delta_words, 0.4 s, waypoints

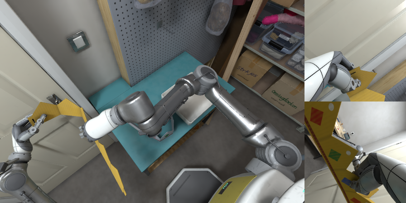R -238 542 173, -56 79 23, -70 -31 -64, 0, tips 17 43 134, 25 55 135, 6 55 134, -11 53 131. L -458 544 242, 63 -4 77, 77 8 -63, 0, tips 17 -43 134, 25 -56 136, 6 -55 134, -11 -52 131. Camera 926, -3 88 48, 100 3 0

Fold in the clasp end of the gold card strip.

R right 59 down 12 away 36 tipaway 1 ccw 17 tipleft 1 open 1t497518493i497487494m501497498r500498499 L right 25 down 13 away 4 tipnear 4 cw 7 tipright 6t500501500i500499500m500499500r500499500
